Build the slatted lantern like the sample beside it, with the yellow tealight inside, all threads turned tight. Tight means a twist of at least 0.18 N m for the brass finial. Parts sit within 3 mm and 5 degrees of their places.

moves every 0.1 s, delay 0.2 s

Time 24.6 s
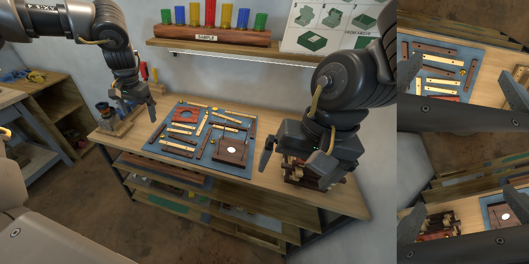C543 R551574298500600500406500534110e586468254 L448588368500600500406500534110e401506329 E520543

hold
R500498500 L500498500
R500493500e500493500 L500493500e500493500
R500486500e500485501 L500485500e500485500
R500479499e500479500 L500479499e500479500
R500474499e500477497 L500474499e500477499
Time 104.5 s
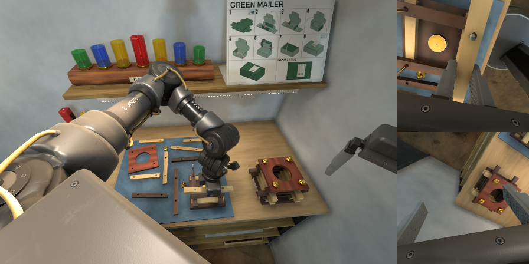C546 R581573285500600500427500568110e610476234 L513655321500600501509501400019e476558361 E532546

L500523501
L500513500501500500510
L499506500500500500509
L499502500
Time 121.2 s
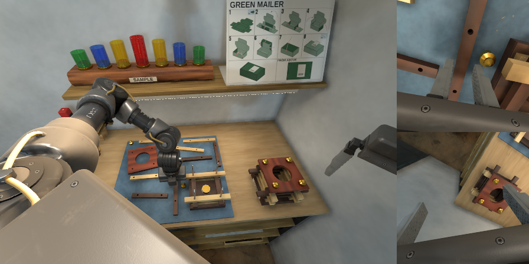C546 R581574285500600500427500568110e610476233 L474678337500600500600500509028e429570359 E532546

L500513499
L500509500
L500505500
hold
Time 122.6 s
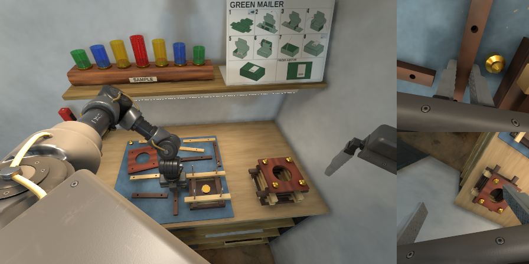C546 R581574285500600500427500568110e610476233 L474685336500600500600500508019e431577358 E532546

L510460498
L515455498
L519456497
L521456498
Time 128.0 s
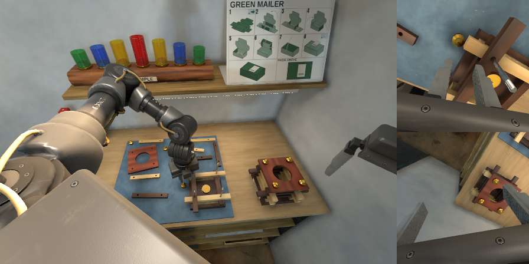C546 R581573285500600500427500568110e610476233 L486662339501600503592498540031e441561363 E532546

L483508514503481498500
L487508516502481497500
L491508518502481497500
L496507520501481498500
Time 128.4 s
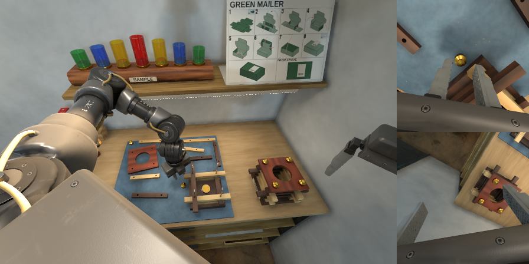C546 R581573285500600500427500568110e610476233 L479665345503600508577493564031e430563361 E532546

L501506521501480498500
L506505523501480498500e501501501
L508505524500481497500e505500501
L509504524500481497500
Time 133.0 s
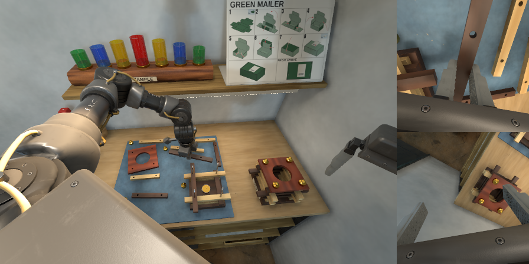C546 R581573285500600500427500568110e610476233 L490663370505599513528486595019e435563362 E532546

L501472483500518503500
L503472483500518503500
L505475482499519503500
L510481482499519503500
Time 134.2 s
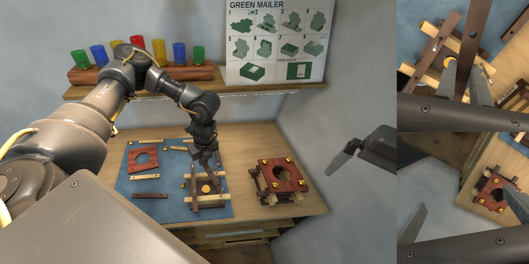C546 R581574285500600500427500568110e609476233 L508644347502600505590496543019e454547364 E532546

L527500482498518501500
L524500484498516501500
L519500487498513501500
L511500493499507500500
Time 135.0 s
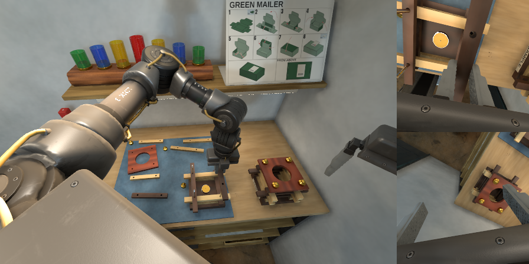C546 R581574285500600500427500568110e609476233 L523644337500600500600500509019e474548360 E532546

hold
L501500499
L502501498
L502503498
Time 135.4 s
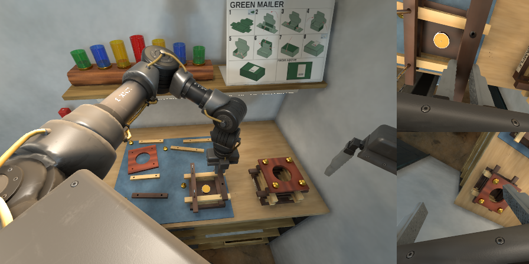C546 R581574285500600500427500568110e609476233 L523644337500600500600500509019e474548360 E532546

L501504498
L500505499
L500505499
L500505500
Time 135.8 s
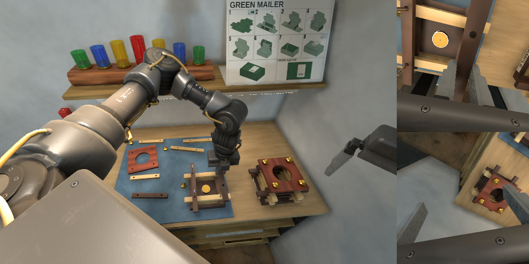C546 R581574285500600500427500568110e610476233 L524646337500600500600500509019e475549360 E532546

L500505500
L500505500
L500505500
L500505500
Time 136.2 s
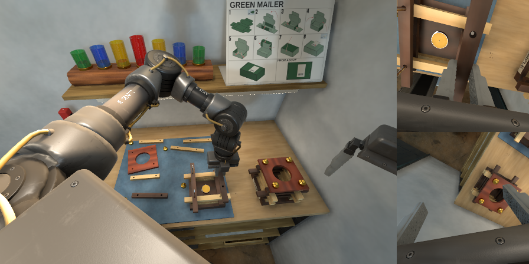C546 R581574285500600500427500568110e609476233 L523648336500600500600500509019e475551360 E532546

L500505500
L499505500
hold
L500501500
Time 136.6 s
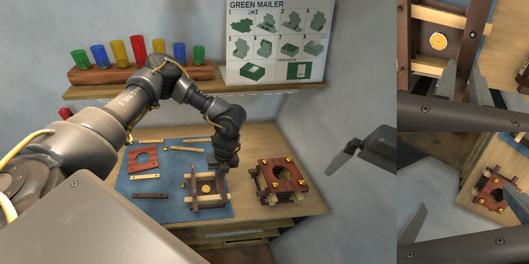C546 R581574285500600500427500568110e610476233 L524650337500600500600500509019e475552360 E532546

hold
L500500499
hold
L500503500
L500511500
L500521500
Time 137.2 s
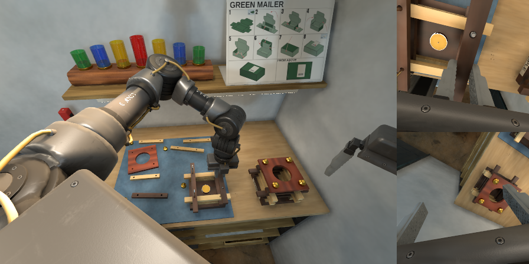C546 R581574285500600500427500568110e609476233 L523651336500600500600500509019e475553360 E532546

L500532500
L500535500e505523496
L500527500
L500514500500501500510
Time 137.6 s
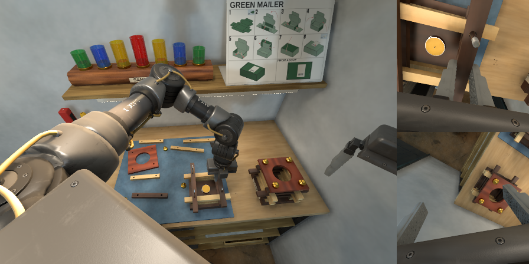C546 R581574285500600500427500568110e610476233 L523661336500600500600500509019e476560359 E532546

L500505499500501500509
hold
hold
hold
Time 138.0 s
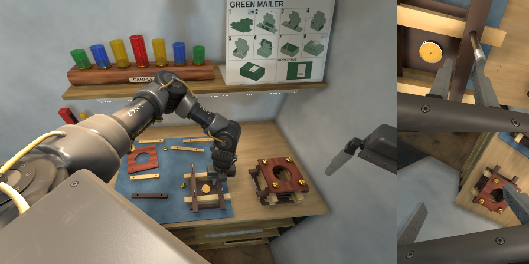C546 R581573285500600500427500568110e609476233 L524667336500600500600500508028e477564358 E532546

hold
L500491500
L500479500
L500464500
L499454501500499500503
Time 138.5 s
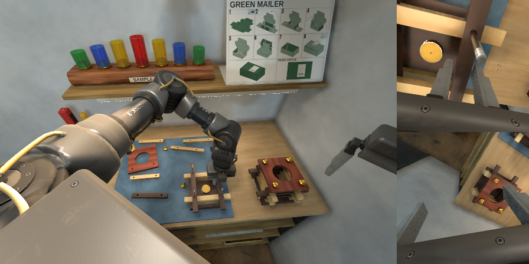C546 R581573285500600500427500568110e609476233 L524665336500600500600500508028e477563358 E532546

L494455507502495499500
L487464515503490499500
L481481522504486499500e476483506
L478495527505483498500e475491505
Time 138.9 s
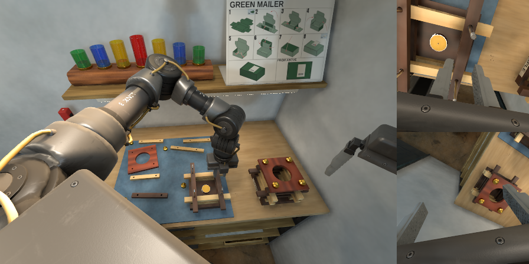C546 R581573285500600500427500568110e609476233 L523649338501600501599499511031e474552361 E532546

L477504529505482498500e473499505
L478507528505482497500
L478511527505483497500
L478513526506483496500
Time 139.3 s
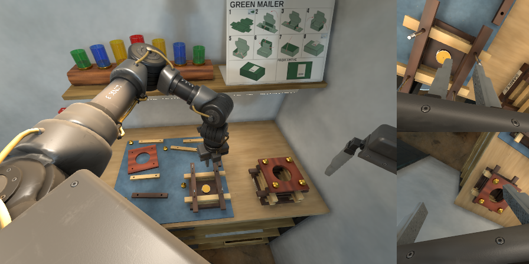C546 R581573285500600500427500568110e610476233 L514644348502600508594495533031e463547363 E532546

L479515525506482496500
L479517525505482495500
L479517526505482495500
L479517526505483495500
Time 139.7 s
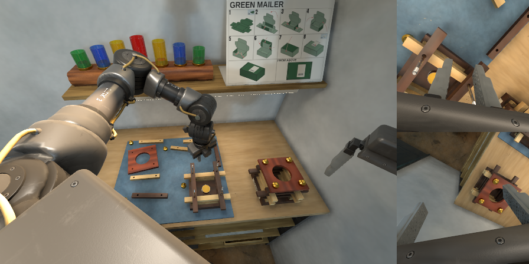C546 R581574285500600500427500568110e610476233 L505650359505599517582487555031e452552364 E532546

L480517526505483494500
L480517525505483493500
L480517525505483493500e476511496
L479517525504483493500
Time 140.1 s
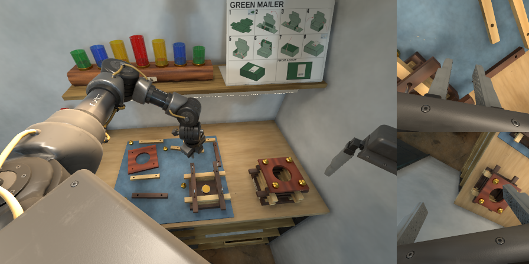C546 R581574285500600500427500568110e610476233 L497657370507597525564477573031e440558363 E532546

L480516525504483493500
L480517525504483493500
L480517525505483492500
L480516524505484491500
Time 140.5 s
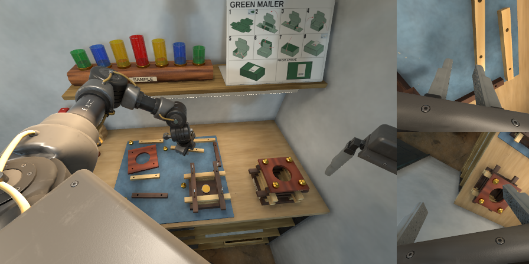C546 R581573285500600500427500568110e610476233 L488664381509594533541467585031e430563361 E532546

L482513521504487492500
L486510516503489494500
L493506509
hold
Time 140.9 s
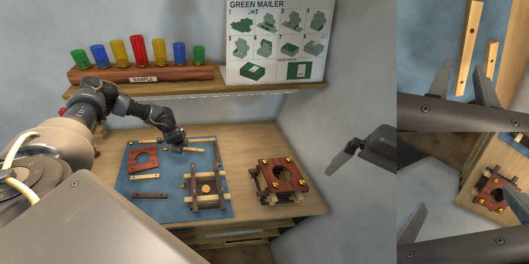C546 R581573285500600500427500568110e610476233 L480671391511591541517458589031e422569358 E532546

L501500500500500500500
hold
hold
hold
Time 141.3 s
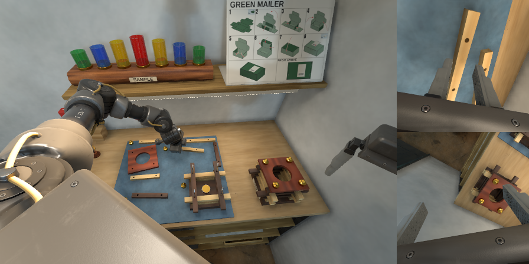C546 R581573285500600500427500568110e609476233 L478673393511590542511456589031e420570357 E532546

hold
Le497505498
Le490515493
Le486520490
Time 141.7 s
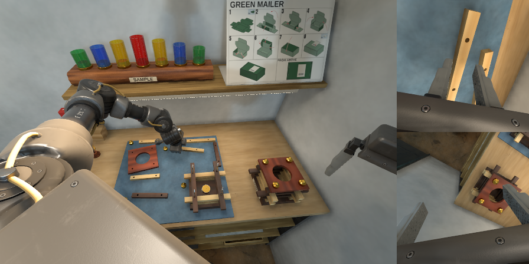C546 R581573285500600500427500568110e610476233 L478673393511590542511456589031e421570357 E532546

Le488519490
Le490519490
Le491520489
Le492520489
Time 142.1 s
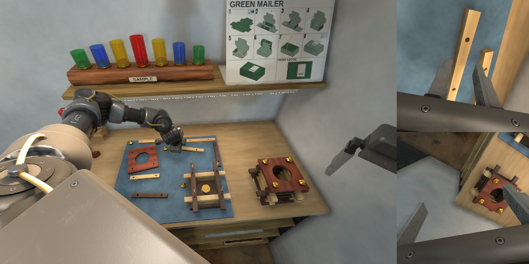C546 R581573285500600500427500568110e609476233 L478672393511590542511457589031e416577354 E532546

Le493520489
Le494521488
Le495521488
Le496521487
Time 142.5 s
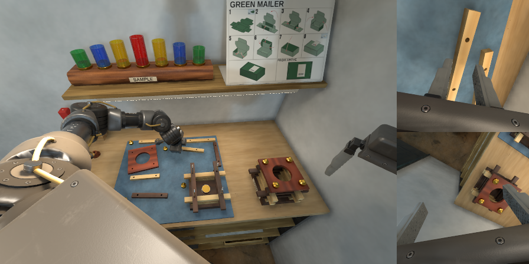C546 R581573285500600500427500568110e609476233 L478672393511590542511457589031e413585349 E532546

Le498521487
Le499522486
Le500523486
Le501523485
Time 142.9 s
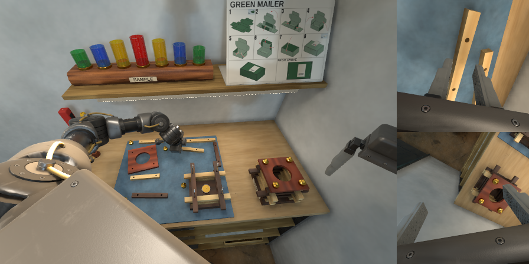C546 R581573285500600500427500568110e610476233 L478673393511590542511457589031e412594344 E532546

Le503523485
Le505523484
L501500500e507524483
Le506519486
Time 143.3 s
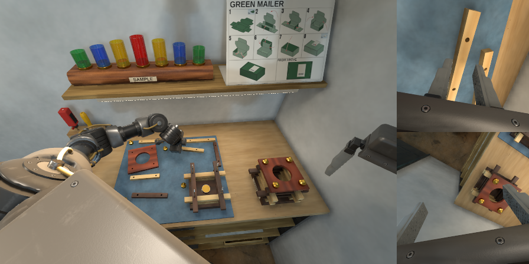C546 R581573285500600500427500568110e609476233 L478672393511590542511457589031e412603338 E532546

hold
hold
hold
L503503502496500501500
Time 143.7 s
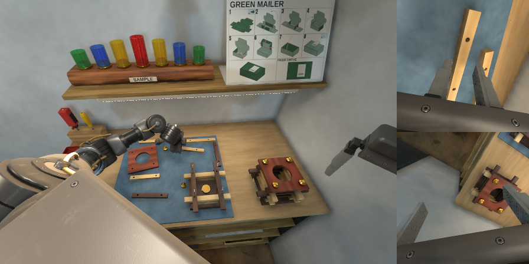C546 R581573285500600500427500568110e609476233 L478673393511590542511457589031e414611333 E532546

L506507503492500502500
L509511504488500503500
L510513505486500504500
L510512506485500504500
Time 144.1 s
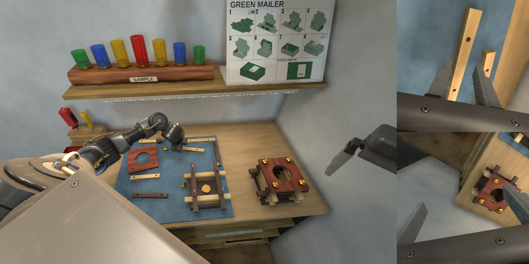C546 R581573285500600500427500568110e610476233 L479673394511591539511460591031e419611335 E532546

L510512505486500504500
L506512503487500504500
L502512501487500504500
L500510502489500503500
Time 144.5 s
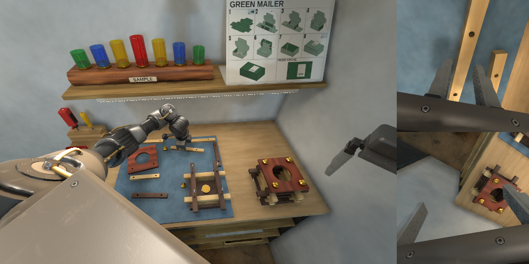C546 R581573285500600500427500568110e609476233 L483679396505598518513482597031e434607343 E532546

L500508501492500503500
L500505500495500502500
hold
hold
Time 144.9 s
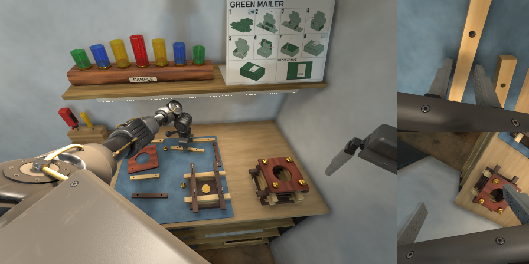C546 R581573285500600500427500568110e609476233 L484684397501600503514497599031e447601349 E532546

L499500500501500500480
hold
hold
hold
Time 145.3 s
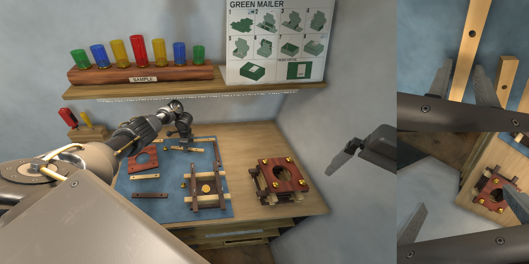C546 R581573285500600500427500568110e609476233 L484684397500600500514500599031e449601349 E532546

hold
hold
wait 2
L500498500506499499500
L500494499512499498500
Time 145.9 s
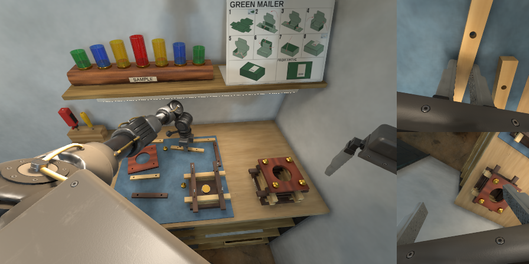C546 R581573285500600500427500568110e609476233 L484684397500600500514500599019e449601349 E532546

L498487495515500498500
L497482489514500498500
L495482476514498497500e459513481
L495483465513496497500e457506484
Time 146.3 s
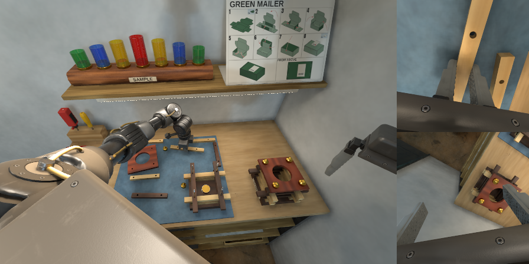C546 R581573285500600500427500568110e609476233 L483682396502599514513486598019e438606344 E532546

L501479464508496497500e472492498
L509472472503497498500e490472519
L513467478499497499500e502451535
L513466480497497500500e509439540
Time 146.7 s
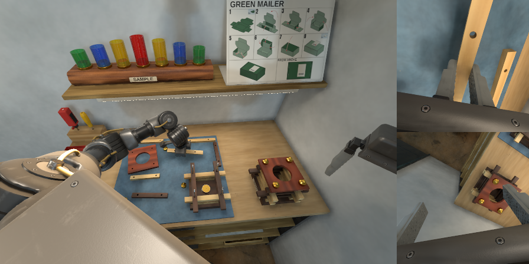C546 R581573285500600500427500568110e610476233 L482674384505595532508468594019e423608339 E532546

L513465481496496500500e515436537
L515463478495496500500e524437532
L519461473494496500500e531439527
L522466468491495501500e536446521
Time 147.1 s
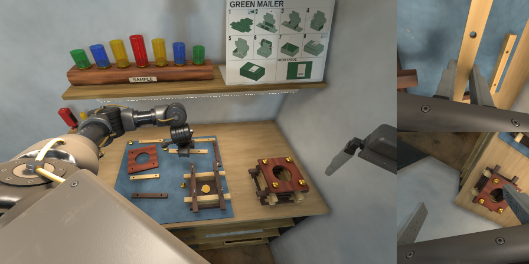C546 R581573285500600500427500568110e609476233 L488660375505595531503469595019e425586353 E532546

L525472464488495501500e538452515
L529481460486495502500e541461510
L529489460484496502500e542468505
L524495467486497502500e534477502
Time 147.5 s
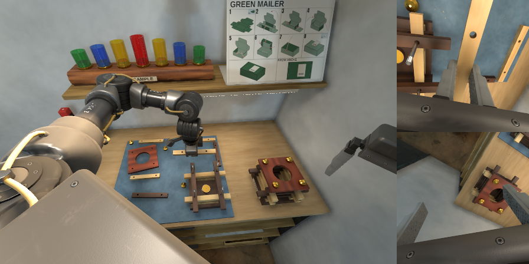C546 R581573285500600500427500568110e609476233 L497646362503598520497480598019e439564362 E532546

L517498478490498501500e521483501
L509499489
L502499497498499500500
L500498500
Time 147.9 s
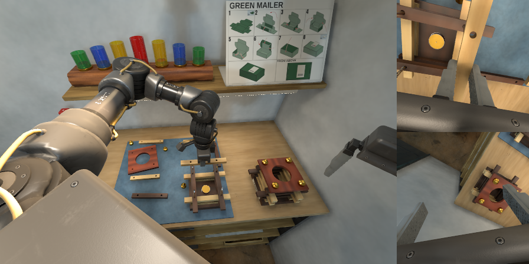C546 R581574285500600500427500568110e609477233 L505645349500600503493497600019e452555364 E532546

hold
hold
L501501501
L502503502e503497500
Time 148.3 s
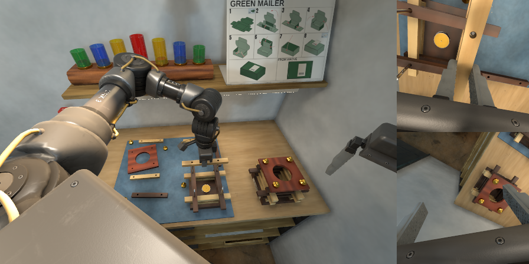C546 R581573285500600500427500568110e610476233 L507643347500600500491500600019e454553364 E532546

L502504502e506494500
L501504501e505495500
L500505500e502499500
L500505500e502501500
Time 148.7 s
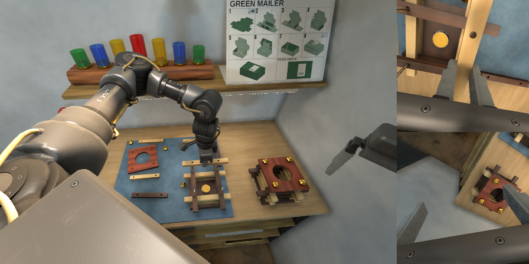C546 R581573285500600500427500568110e609476233 L508644348500600500491500600019e454552364 E532546

L500505500
L500505500
L500506500
L500505500
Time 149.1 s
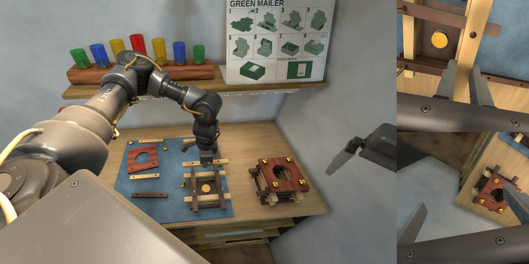C546 R581573285500600500427500568110e609476233 L508646348500600500491500600019e455552364 E532546

L500505500
L500505500
L500504500
L500500500
